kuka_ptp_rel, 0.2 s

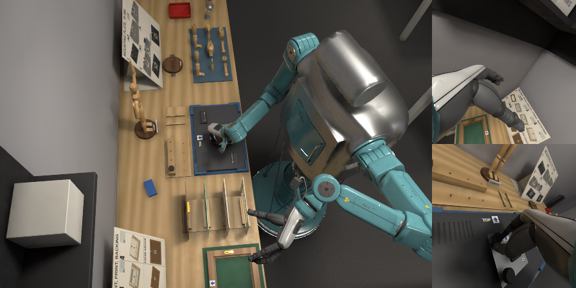R joints 5 9 -26 102 -28 -101 89, 374 -242 51, -2 0 -100, 37 -93 -1, 7, tips 17 31 124, 15 61 125, 6 45 63. L joints -16 120 45 125 65 -72 156, 509 309 609, 79 -37 -49, -37 -92 11, 96, tips 15 12 123, 21 -106 124, 4 -106 125. Torso joints 392. Base. Camera 705 472 1591, -19 -40 -90, -92 38 3

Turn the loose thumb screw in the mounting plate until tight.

R: PTP_REL {A1 -0.03, A2 0.01, A3 -0.01, A4 0.06, A5 -0.01, A6 -0.01, A7 0.01}
R: GRIP(8.0)
R: SET_thumb({thumb_x 0.3, thumb_y -2.7, thumb_z 0.5})
R: SET_index({index_x -0.3, index_y 2.8, index_z 0.6})
L: PTP_REL {A1 0.05, A2 -0.04, A3 0.00, A4 0.06, A5 0.01, A6 -0.04, A7 0.00}
